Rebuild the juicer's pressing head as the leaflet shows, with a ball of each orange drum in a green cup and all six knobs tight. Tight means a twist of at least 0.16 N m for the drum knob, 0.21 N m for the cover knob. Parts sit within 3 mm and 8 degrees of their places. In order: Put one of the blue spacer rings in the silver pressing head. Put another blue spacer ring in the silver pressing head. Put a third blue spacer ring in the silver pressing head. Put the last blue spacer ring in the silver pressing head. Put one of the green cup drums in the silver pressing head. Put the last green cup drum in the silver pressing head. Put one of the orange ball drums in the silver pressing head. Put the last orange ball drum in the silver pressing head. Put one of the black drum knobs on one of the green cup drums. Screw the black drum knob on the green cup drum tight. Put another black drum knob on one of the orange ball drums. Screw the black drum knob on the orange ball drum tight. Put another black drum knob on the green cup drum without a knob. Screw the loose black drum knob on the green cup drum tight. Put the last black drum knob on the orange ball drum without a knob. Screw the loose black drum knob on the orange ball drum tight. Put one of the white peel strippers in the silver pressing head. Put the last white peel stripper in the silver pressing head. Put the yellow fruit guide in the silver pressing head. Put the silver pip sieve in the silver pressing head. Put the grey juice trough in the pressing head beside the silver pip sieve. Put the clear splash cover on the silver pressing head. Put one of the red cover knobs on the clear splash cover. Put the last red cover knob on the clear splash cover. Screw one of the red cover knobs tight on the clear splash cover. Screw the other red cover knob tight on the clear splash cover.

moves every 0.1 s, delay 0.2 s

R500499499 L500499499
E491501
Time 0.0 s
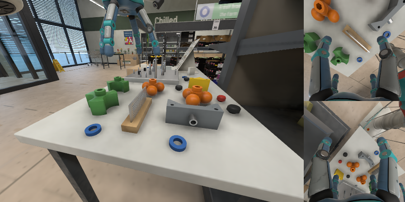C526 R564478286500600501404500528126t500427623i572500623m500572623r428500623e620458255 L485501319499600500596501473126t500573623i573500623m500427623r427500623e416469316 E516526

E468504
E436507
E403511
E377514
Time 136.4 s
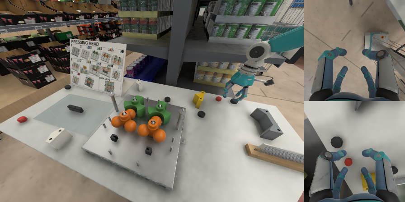C542 R606582355499600500401499488054t500466623i533500623m500534623r466500623e625483301 L384553227500600500538500592054t500534623i533500623m500466623r467500623e366465165 E475542

R517508506501504500500
R508504503
hold
hold
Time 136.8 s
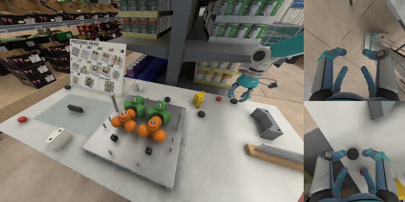C542 R617587359499600500400499496054t500466623i533500623m500534623r466500623e622490302 L384553227500600500538500592054t500534623i533500623m500466623r467500623e366465165 E475542

hold
hold
R501502499
R503506498
R502512498
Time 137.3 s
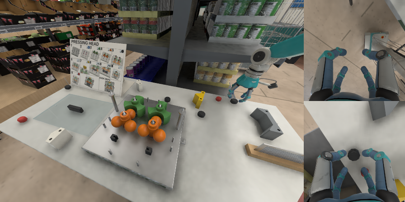C542 R618588360500600500400500496054t500466623i533500623m500534623r466500623e622490302 L384553227500600500538500592054t500534623i533500623m500466623r467500623e366465165 E475542

R502515500500500499500
R500514500
R500509500
hold
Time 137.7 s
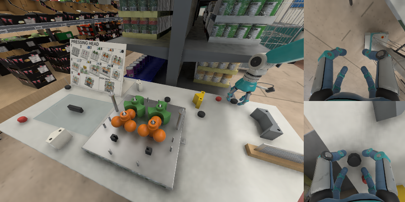C542 R619594359500600500400500496054t500466623i533500623m500534623r466500623e619495302 L384553227500600500538500592054t500534623i533500623m500466623r467500623e366465165 E475542

hold
hold
Rt500508500i491500500m500492500r508500500
R500499500t500512500i487500500m500488500r512500500
Rt500512500i487500500m500488500r512500500
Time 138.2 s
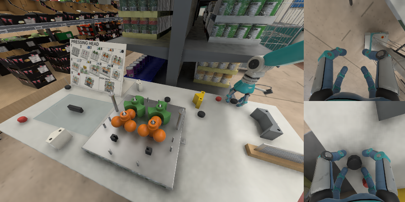C542 R619596359500600500400500496054t500466623i533500623m500534623r466500623e618497302 L384553227500600500538500592054t500534623i533500623m500466623r467500623e366465165 E475542

Rt500504500i497500499m500496500r504500500
Rt500506498i490500496m500491497r509500497
Rt500512495i481500491m500482492r518500492
Rt500518491i474500486m500474486r526500486
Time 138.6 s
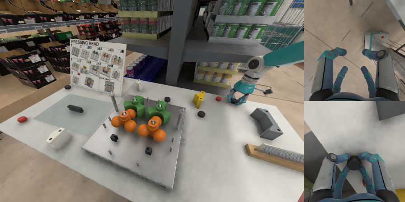C542 R619596359500600500400500496032t500478623i522500624m500523623r477500623e618497302 L384553227500600500538500592054t500534623i533500623m500466623r467500623e366465165 E475542

hold
R500495499
R500490499m500477487
R501486499
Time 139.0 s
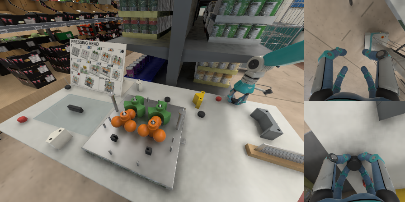C542 R618596359500600500400500496027t500480622i520500622m500521622r479500623e618497302 L384553227500600500538500592054t500534623i533500623m500466623r467500623e366465165 E475542

R501485500
R500488500
hold
hold
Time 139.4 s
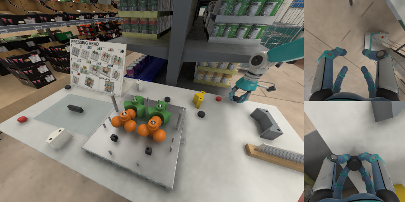C542 R619591359501600500400501496027t500480622i520500622m500521622r479500622e620494302 L384553227500600500538500592054t500534623i533500623m500466623r467500623e366465165 E475542

hold
R495495497500496501500
R487491495500491501500
R473487490500483500500
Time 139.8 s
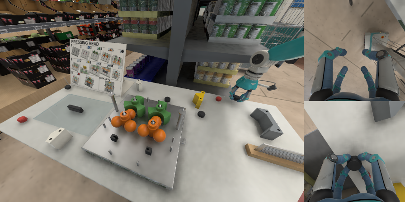C542 R618590359500600500400500496027t500480622i520500622m500521622r479500622e621493302 L384553227500600500538500592054t500534623i533500623m500466623r467500623e366465165 E475542

R459485485500475500500e505480502
R450483482500470500500
R445483480499467500500
R442484479499466501500
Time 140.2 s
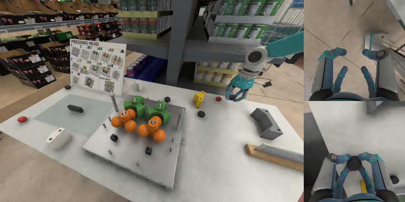C542 R605585354500600500406500467027t500480622i520500622m500521622r479500622e623487301 L384553227500600500538500592054t500534623i533500623m500466623r467500623e366465165 E475542

R441483481500465501500
R441482483500465501500
R441481484500466501500
R441480486500466501500
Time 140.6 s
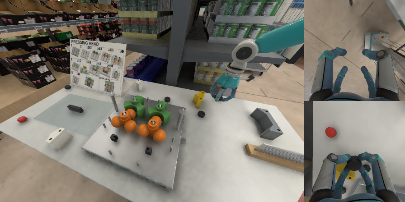C542 R580579346500600500434500425027t500480622i520500622m500521622r479500623e622483304 L384553227500600500538500592054t500534623i533500623m500466623r467500623e366465165 E475542

R441480487500465500500
R441480487500465500500e469503522
R441480487500466501500
R441481486500466501500
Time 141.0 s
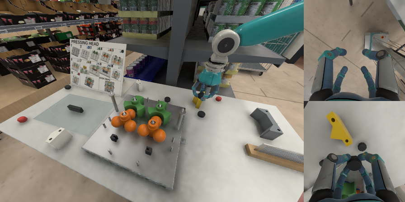C542 R554571340500600500480500402027t500480622i520500622m500521622r479500623e614485311 L384553227500600500538500592054t500534623i533500623m500466623r467500623e366465165 E475542

R441484484500466500500
R442486481500466500500
R445489479500467501500
R452494479500471501500
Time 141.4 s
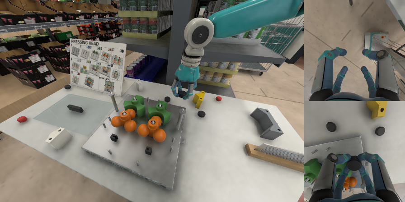C542 R529564334500600500530500405027t500480622i520500622m500521622r479500623e598486319 L384553227500600500538500592054t500534623i533500623m500466623r467500623e366465165 E475542

R462498483500477500500
R477502489500486500500
R490505495500493501500
R497504498
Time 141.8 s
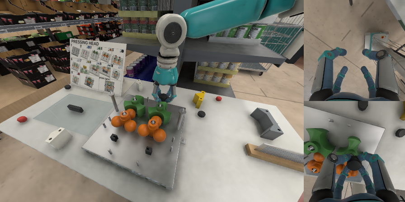C542 R510562326500600500565500424027t500480622i520500622m500521622r479500623e580489324 L384553227500600500538500592054t500534623i533500623m500466623r467500623e366465165 E475542

hold
R500498499500500500500
hold
R501499500i477499487m499478488r524499487
R501502500t500515492i478499488m499479489r523499488
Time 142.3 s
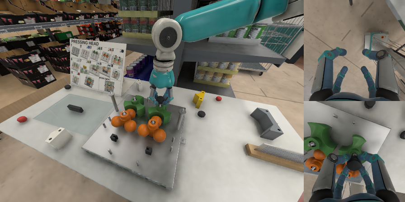C542 R508564325499600500567500426027t500480622i520500622m500521622r479500623e578491324 L384553227500600500538500592054t500534623i533500623m500466623r467500623e366465165 E475542

R501504500t500514493i478499489m499480490r522499489
R501506500i479499489m499480490r521499489
R501506500m499480490r521499489
R501506499m499481490r521499489
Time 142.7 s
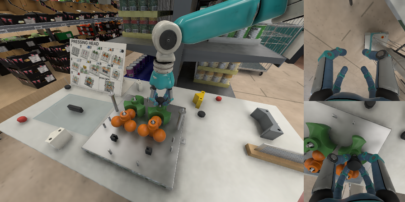C542 R508566326499600500567500426027t500480622i520500622m500521622r479500623e577491324 L384553227500600500538500592054t500534623i533500623m500466623r467500623e366465165 E475542

R500504499t500513494i480499490m499481491
R500502499
hold
hold
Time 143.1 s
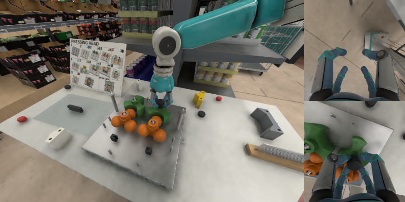C542 R508569326499600500567500426028t500480622i520500622m500521622r479500622e577493323 L384553227500600500538500592054t500534623i533500623m500466623r467500623e366465165 E475542

R500499499500505499500i480499490m499482491r520499490
R501499500500512499500m499482491r519499490
R500500500500529500500t500512494i481499491m499482492r519499491
R500499499500545500500i481499491m499482492r519499491
R500499499500552500500
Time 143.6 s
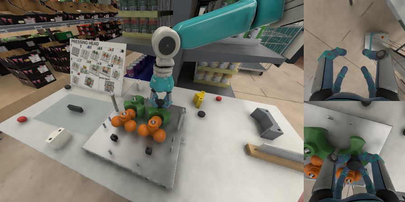C542 R508569326500600500557500418028t500480622i520500622m500521622r479500622e577493323 L384553227500600500538500592054t500534623i533500623m500466623r467500623e366465165 E475542

R500500500500553499500
R500499500500553499500
R500499500500554499500
R500499500500554500500
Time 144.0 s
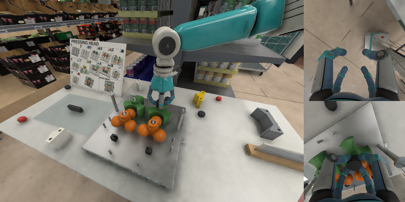C542 R508569326500600500486500401028t500480622i520500622m500521623r479500622e578498321 L384553227500600500538500592054t500534623i533500623m500466623r467500623e366465165 E475542

R499499500500554500500e501510495
R499499500500554500500
R499499500500553499500
R499499500500553499500
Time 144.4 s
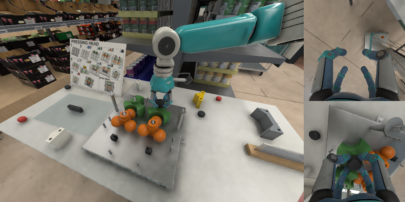C542 R508569326500600500419500441028t500480622i520500622m500521623r479500622e579502319 L384553227500600500538500592054t500534623i533500623m500466623r467500623e366465165 E475542

R499499501500554500500
R499499501500554500500i481499491m499483492r518499491
R499499501500554500500
R499499501500553500500
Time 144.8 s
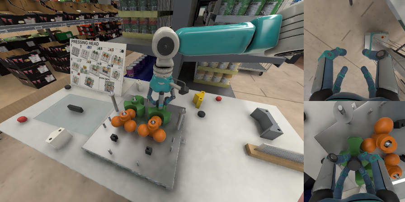C542 R508569326500600500401500516028t500479622i520500623m500521623r479500622e579508316 L384553227500600500538500592054t500534623i533500623m500466623r467500623e366465165 E475542

R499499501500553500500
R499499501500554500500
R499499501500554500500
R499499501500553500500e497513490
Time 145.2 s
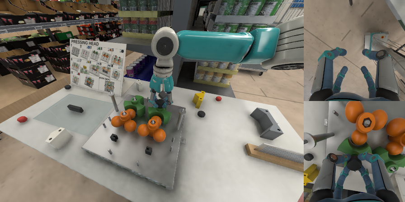C542 R508569326500600500441500581028t500479622i520500622m500521622r479500622e579514312 L384553227500600500538500592054t500534623i533500623m500466623r467500623e366465165 E475542

R499499501500553499500
R499498501500554499500
R499498501500554500500
R499498501500553500500
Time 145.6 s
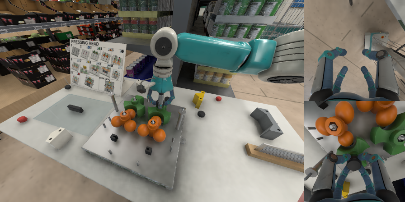C542 R508569326500600499516500599028t500479622i520500622m500521622r479500622e578520307 L384553227500600500538500592054t500534623i533500623m500466623r467500623e366465165 E475542

R499498501500550500500i482499491m499483492r519499491
R499498500501532500500i482499491m499483492r519499491
R499498500501512500500i482499491m499483492r519499491
Ri482499491m499483492r519499491
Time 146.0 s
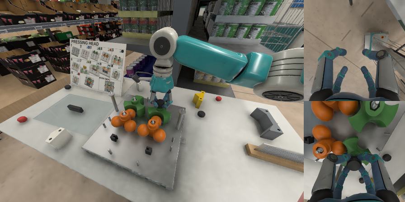C542 R509569326500600499578500563028t500480622i520500622m500521622r478500622e575528301 L384553227500600500538500592054t500534623i533500623m500466623r467500623e366465165 E475542

Ri482499491m498483492r519499491
Rt500509496i486499494m499487494r515499494
R499498500500500501500t500503499i495500498m500495498r505500498
R499497500500497501500t500499500i501500500m500501500r499500500
R499498500500478500500t500498500i502500500m500502500r498500500
R499498500500458500500t500497500i503500500m500503500r497500500
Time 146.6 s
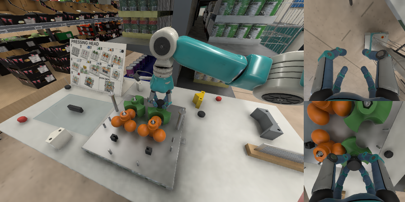C542 R509569326500600500581500559029t500479622i520500623m500522623r478500623e575529299 L384553227500600500538500592054t500534623i533500623m500466623r467500623e366465165 E475542

R500498500500448500500t500496500i504500500m500503500r497500500e508482518
R500498500500446501500t500495500i506500500m500504500r496500500
R501498500500446501500r497500499
R501499499500446501500i504500500r498500500
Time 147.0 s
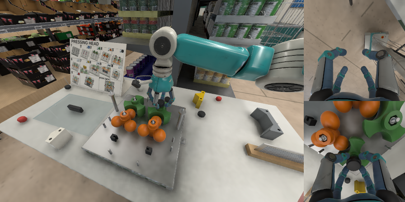C542 R508569326500600500533500595037t500475623i524500623m500525623r473500623e577524304 L384553227500600500538500592054t500534623i533500623m500466623r467500623e366465165 E475542

R501499499500446501500
R501498500500446500500
R501498500500446500500t500499501
R501499500500446500500
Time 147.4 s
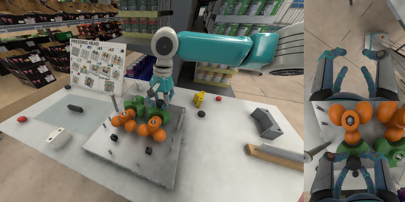C542 R508569326500600500455500589043t500472622i528500623m500528623r471500623e579517310 L384553227500600500538500592054t500534623i533500623m500466623r467500623e366465165 E475542

R500499499500446501500
R500498499500445501500
R501498499500445501500
R501498500500446500500
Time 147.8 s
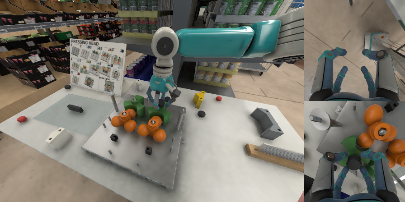C542 R508569326500600500405500530044t500471623i529500623m500528623r471500623e579510314 L384553227500600500538500592054t500534623i533500623m500466623r467500623e366465165 E475542

R500498500500446500500
R500498499500446501500
R501499499500446501500
R501499499500446501500
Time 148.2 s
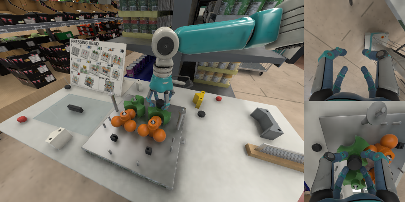C542 R508569326500600500412500452044t500471623i529500623m500528623r471500623e579505318 L384553227500600500538500592054t500534623i533500623m500466623r467500623e366465165 E475542

R501498500500446501500
R501498500500446500500e497485507
R500498499500446500500
R500498499500450501500t500505500i497500500m500496500r504500500
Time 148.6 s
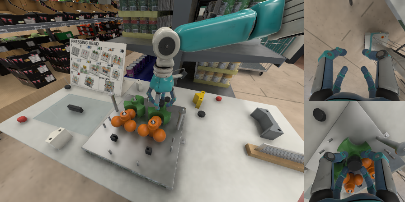C542 R508569326500600499473499404044t500471623i529500623m500528623r471500623e579499320 L384553227500600500538500592054t500534623i533500623m500466623r467500623e366465165 E475542

R501498500500468501500t500511500i489500500m500489500r511500500
R500498500500492500500t500504499i495500499m500494499r506500499
R500498499500522500500t500503500i498500500m500498500r502500500
R500499499500545500500t500504498i498500499m500495498r504500498
